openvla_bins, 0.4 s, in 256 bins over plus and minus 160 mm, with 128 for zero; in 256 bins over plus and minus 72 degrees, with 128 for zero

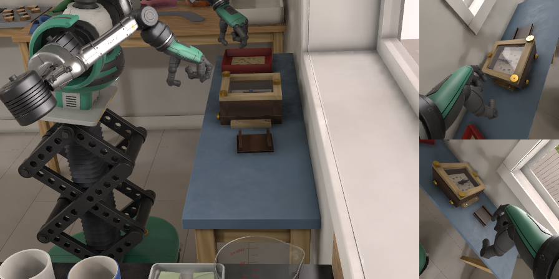R -50 -143 1364, 7 88 47, 96 -18 20, 32, tips 15 15 108, 15 80 109, 6 43 74, -10 40 66, -22 40 59. L 77 -301 1704, 7 88 47, -73 -28 63, 32, tips 16 -15 108, 16 -80 109, 7 -43 74, -10 -40 66, -21 -39 60. Base. Camera 1552, -7 -88 -47

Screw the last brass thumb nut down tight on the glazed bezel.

128 128 128 128 128 128 85 128 128 128 128 128 128 128 128 128 128 128 128 128 128 128 84 94 169 127 110 118 87 128 128 128 128 128 128 128 128 128 128 128 128 128 128 128 128 128 128
